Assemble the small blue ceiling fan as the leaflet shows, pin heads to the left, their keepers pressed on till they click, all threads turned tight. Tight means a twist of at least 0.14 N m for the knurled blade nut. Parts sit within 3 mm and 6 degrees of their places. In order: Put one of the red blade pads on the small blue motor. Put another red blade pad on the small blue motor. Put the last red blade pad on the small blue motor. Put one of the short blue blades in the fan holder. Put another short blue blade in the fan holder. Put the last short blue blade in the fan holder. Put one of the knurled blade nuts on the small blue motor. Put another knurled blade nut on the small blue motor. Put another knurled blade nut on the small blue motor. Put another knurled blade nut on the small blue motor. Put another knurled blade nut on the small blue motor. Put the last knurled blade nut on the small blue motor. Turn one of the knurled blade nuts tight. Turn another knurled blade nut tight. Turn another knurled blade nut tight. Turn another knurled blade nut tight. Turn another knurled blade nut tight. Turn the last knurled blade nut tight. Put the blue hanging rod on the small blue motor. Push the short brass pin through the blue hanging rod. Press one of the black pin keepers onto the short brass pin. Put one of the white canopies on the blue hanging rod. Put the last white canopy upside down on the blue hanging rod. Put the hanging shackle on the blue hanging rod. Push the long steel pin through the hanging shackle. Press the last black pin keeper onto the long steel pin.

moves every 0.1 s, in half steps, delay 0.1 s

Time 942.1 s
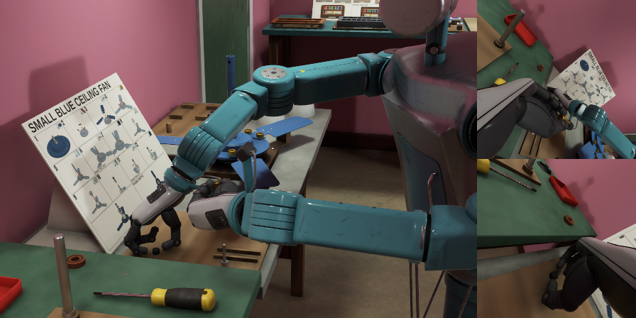C520 R456648521500600500406500466014t517526606i517568608m507543574e517586591 L489599486507503600586450496005t515465624i524445626m506446625e579590426

Rt500503500i500497500 Li498510496
Rt500505500i500495500
Ri500495500
Ri501495500
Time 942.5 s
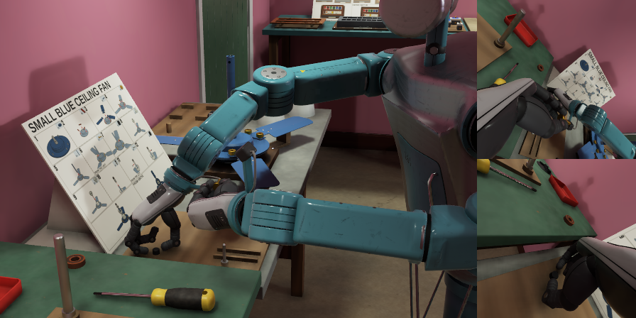C520 R456648521500600500406500466009t517529606i517564608m507543574e517586591 L489599486507503600586450496005t515465624i524446626m506446625e579590426

Rt500502500i501495500
Rt500502500i501495500
Rt500502500i500495500
Rt500503500i500495500
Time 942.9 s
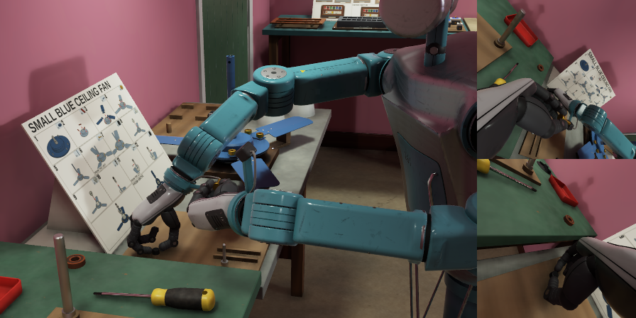C520 R456648521500600500406500466004t517532607i519559608m507543574e517586591 L489599486507503600586450496005t515465624i524446626m506446625e579590426

Rt500500499i500499499
Rt501502498i501497497m500500499
Rt501503498i501496497m500500497
R501498498i501497498
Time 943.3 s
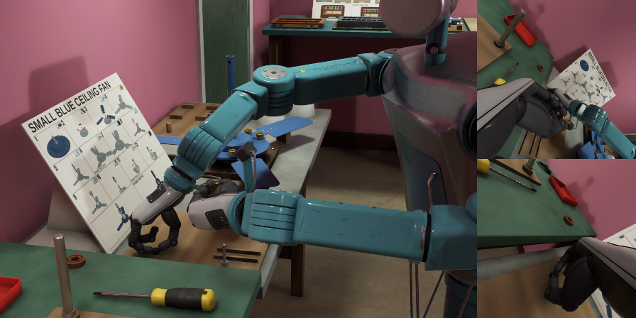C520 R456648521500600500406500466002t518533606i519557607m507543573e517586591 L489599486507503600586450496005t515465624i524446626m506446625e579590426

R501496498i500496499m500500497e502508501
R500490500m500500497e499510502
R499484502t500503498i501495498m500500497e499504504
R500478500
